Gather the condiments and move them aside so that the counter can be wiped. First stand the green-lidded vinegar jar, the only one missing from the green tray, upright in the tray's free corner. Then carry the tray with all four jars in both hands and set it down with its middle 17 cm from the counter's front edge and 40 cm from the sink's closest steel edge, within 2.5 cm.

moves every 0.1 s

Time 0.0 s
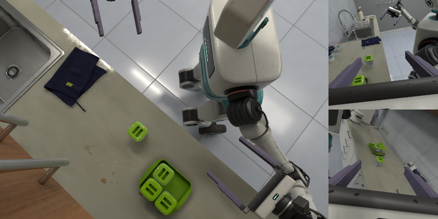C578 R463682359518529406413461471128e498715448 L545669254435537567572500570128e615711232

L500500500500500500468
L497501501500498499500
L493502501500495497500
L487503502500491495500
L482504504500487493500
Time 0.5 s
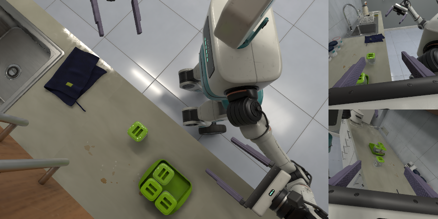C578 R463682359518529406413461471128e498715448 L540670255431541560564496577097e616710233

L480504505500484492500
L480505504501484491500
L479506504501484491500
L479506504500484491500
L479506505500484492500
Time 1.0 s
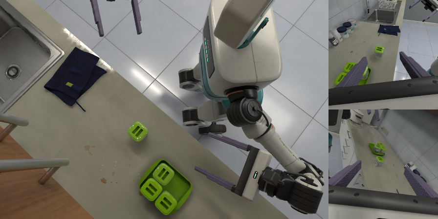C578 R463682359518529406413461471128e498715448 L528673258424554537535486593096e621701235

L479506505500484492500
L479506505501484492500
L478507506501485492500
L478507507500485492500
L478507507500484491500
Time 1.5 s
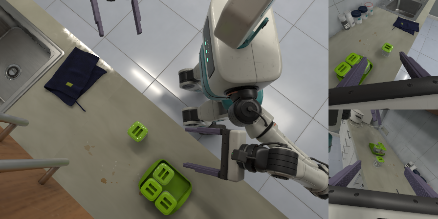C578 R463682359518529406413461471128e498715448 L516677261427567514503483599096e622682234

L478508508501484491500
L477509509501484492500
L476510509500484492500e477446503
L475511511500485492500e466447501
L473512512501485492500e460447506
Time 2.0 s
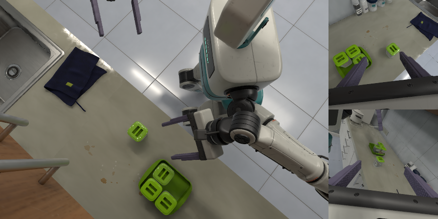C578 R463682359518529406413461471128e498715448 L504682266437578494473485595096e610651236

L472512514501485493500e459445517
L471515517501486493500e452448522
L468519520501486493500e440455521
L465523520501486493500e431465519
L466528519501486493500e427477517
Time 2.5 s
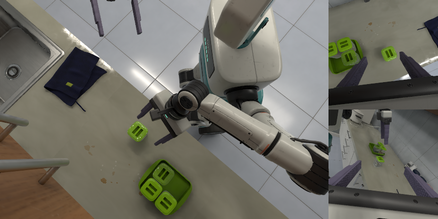C578 R463682359518529406413461471128e498715448 L485694277456587478443492582096e579624247

L470533516501486493500e424493508
L476539510501486493500e426509499
L482540504501487493500e436518495
L490533499501490495500e457518494
L497522497500494497500e476514494
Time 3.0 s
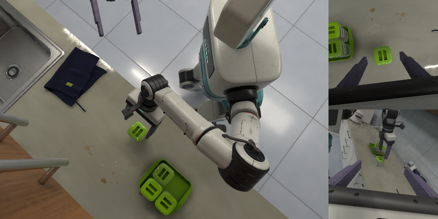C578 R463682359518529406413461471128e498715448 L475713280474592471425500566096e543627248

L500510498
hold
hold
L501509499e495507493
L502519498e489515488
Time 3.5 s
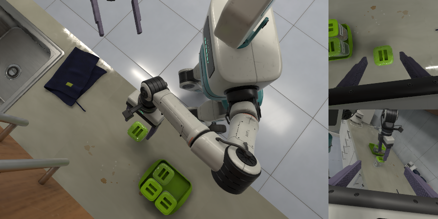C578 R463682359518529406413461471128e498715448 L476718280474592470425500566096e540630246

L499525496e485521485
L496525494e483525483
L495521494e486523485
L495516495e489519489
L497508497500501500500
